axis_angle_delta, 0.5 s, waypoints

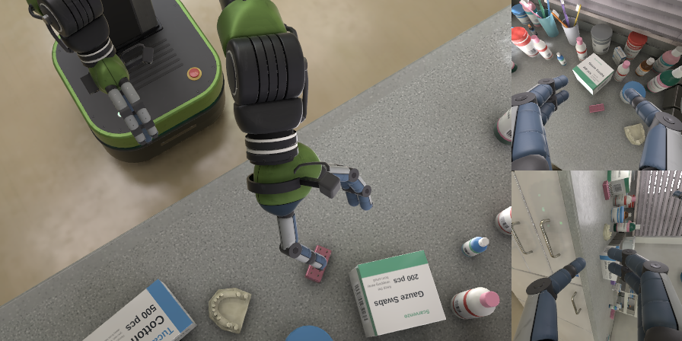R 580 -130 254, 93 0 -38, 38 0 93, 30, tips 0 -24 146, 12 23 146, -12 23 146. L 914 10 425, 65 31 -69, 38 -92 -6, 79, tips 0 48 146, 12 -47 147, -12 -47 147. Camera 989 -164 1102, -28 18 -94, 54 84 0

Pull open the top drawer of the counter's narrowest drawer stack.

right position: 0.0 0.0 -12.6; rotation: 0.67 0.74 -0.05 0.1; gripper: 3.1; thumb: 0.0 0.0 0.0; index: 0.0 0.0 0.0; middle: 0.0 0.0 0.0
left position: 0.0 0.0 -12.6; gripper: 7.9; thumb: 0.0 0.1 0.0; index: 0.0 0.0 0.0; middle: 0.0 0.0 0.0
